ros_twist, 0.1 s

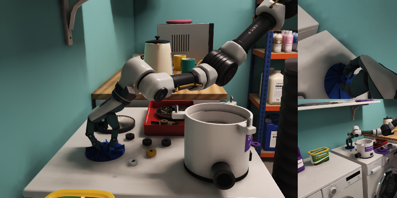R 528 -607 28, 0 0 -100, 45 -89 0, 21, tips 15 26 124, 24 62 125, 6 62 126, -10 40 66, -21 39 59. Base. Camera 1071 -185 354, -86 -43 -28, -44 90 -3

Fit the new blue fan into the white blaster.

twist: {linear: {x: 0.000, y: 0.000, z: 0.000}, angular: {x: 0.00, y: 0.00, z: 0.00}}
gripper: {position: 0.005}
thumb: {thumb_x: 0.000, thumb_y: 0.000, thumb_z: 0.000}
index: {index_x: 0.000, index_y: 0.000, index_z: 0.000}
middle: {middle_x: 0.000, middle_y: 0.000, middle_z: 0.000}
ring: {ring_x: 0.000, ring_y: 0.000, ring_z: 0.000}
little: {little_x: 0.010, little_y: 0.000, little_z: 0.000}
cmd_vel: {linear: {x: 0.000, y: 0.000}, angular: {z: 0.00}}
